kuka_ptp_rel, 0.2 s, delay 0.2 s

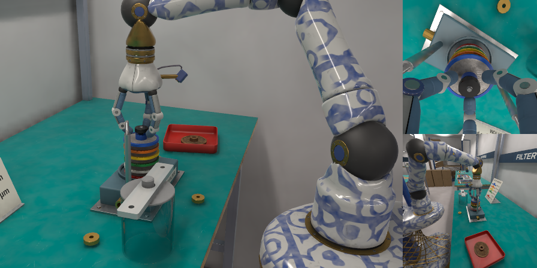R joints 73 38 73 93 -37 77 -69, 476 -191 160, -1 0 -100, 28 96 0, 38, tips 0 -27 147, 24 13 147, -23 13 146. Torso joints 421. Base. Camera 393 639 475, -6 -93 -36, -100 4 5

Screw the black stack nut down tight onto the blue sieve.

PTP_REL {A1 1.08, A2 4.22, A3 4.96, A4 0.32, A5 -4.62, A6 2.98, A7 -21.89}
GRIP(34.5)
SET_thumb({thumb_x 0.0, thumb_y 3.1, thumb_z 0.0})
SET_index({index_x -2.9, index_y -1.0, index_z 0.0})
SET_middle({middle_x 1.4, middle_y -1.1, middle_z 0.1})
